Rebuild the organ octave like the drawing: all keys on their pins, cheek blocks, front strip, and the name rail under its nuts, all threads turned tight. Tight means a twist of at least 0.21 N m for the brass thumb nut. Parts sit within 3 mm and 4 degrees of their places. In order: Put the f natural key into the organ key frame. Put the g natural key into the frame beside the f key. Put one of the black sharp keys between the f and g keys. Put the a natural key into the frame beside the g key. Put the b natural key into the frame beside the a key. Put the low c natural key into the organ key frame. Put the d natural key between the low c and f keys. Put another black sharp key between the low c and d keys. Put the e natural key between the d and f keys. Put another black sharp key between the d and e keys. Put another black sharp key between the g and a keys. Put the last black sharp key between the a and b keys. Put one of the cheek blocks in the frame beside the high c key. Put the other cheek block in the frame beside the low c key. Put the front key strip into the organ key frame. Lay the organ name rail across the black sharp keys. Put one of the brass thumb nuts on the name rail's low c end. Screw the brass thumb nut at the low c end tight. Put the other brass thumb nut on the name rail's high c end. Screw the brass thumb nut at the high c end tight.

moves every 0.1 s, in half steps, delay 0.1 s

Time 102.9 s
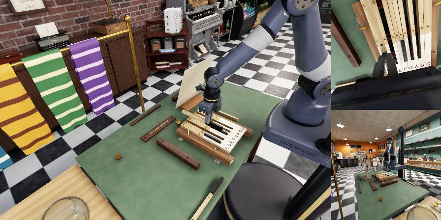C538 R545648408500600500567500574010e596522407

R510544505
R504528502
R502512500
R502502500
hold
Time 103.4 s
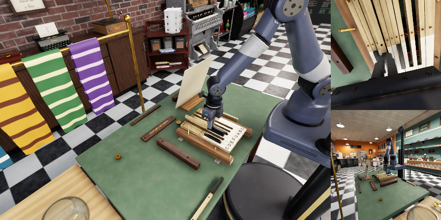C538 R547656409501600500567499574010e591525407

hold
R502510500
R502520500
R502528500
R502530500
R502526500
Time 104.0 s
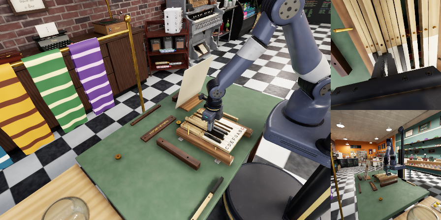C538 R547661408501600500567499574010e587529407

R504520500
R502510500
hold
R502500500
hold
R502500500500500500510
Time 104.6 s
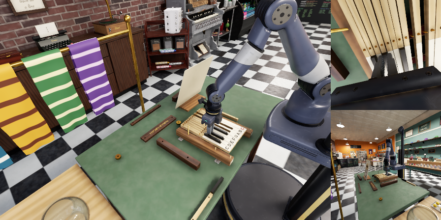C538 R547665408501600500567499574010e585530407

R502500500500500500508
hold
hold
R504496502
R502482502
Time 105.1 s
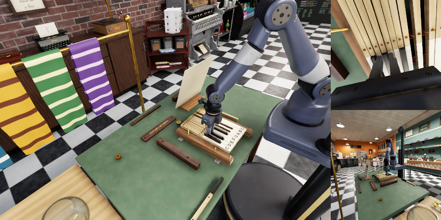C538 R547665408501600500567499574018e585530407

R502464500500500500506
R501438490500494500500
R498422474500482500500
R493452437500460500500
R488494403500440500500
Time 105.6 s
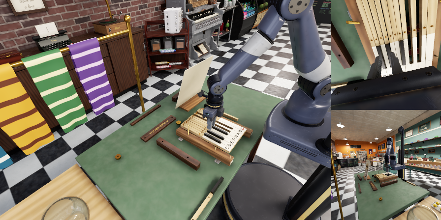C538 R546651401501600500555499584024e594523403

R484520386500428500500
R484528386498426500500
R485532388498428500500
R486532386498426500500
R486530386500428500500
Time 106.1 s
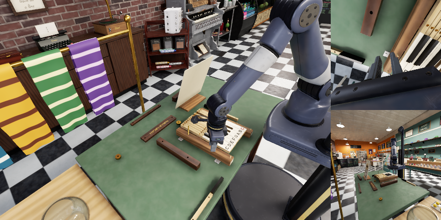C538 R542659370501600501488500599024e588531385

R487530391500430500500
R489530397498434500500
R488526409498440500500
R490520427498452502500
R493514443498464502500
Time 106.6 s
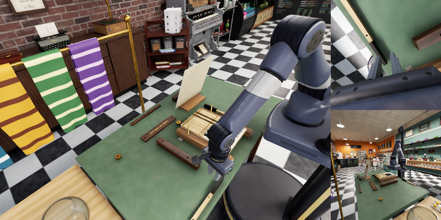C538 R538667344501600501435500576024e584541370

R497508464498476500500
R500504480500486500500
R499502492
hold
hold
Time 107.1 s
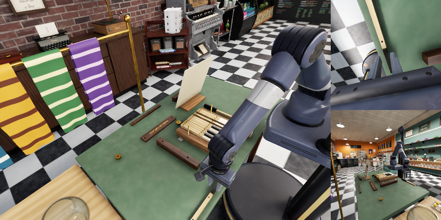C538 R538668338501600501426500567024e584544366

R502498502
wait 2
R502514500
R502530500
R502536500
R502528500498500500476
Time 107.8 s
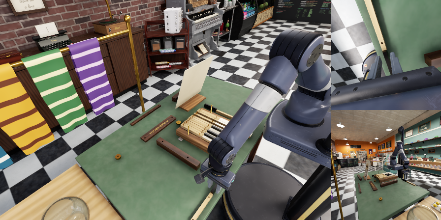C538 R538673338501600501426500568024e582548365

R502516500
hold
hold
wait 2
R500496502
R500482502
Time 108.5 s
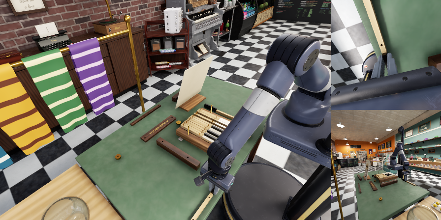C538 R538675338501600500426501568010e581549365

R502464502
R503434506500504500500
R506410519500510500500
R512406545500524500500
R520420574500538500500
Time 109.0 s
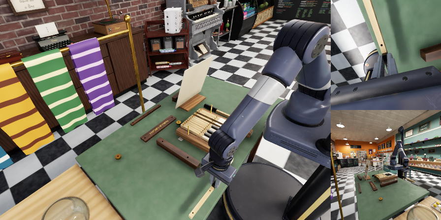C538 R538660341501600500430501572010e589536371

R526446597500550500500
R529472611502558498500
R530484617502562498500
R530486617500564500500
R530488617500562500500
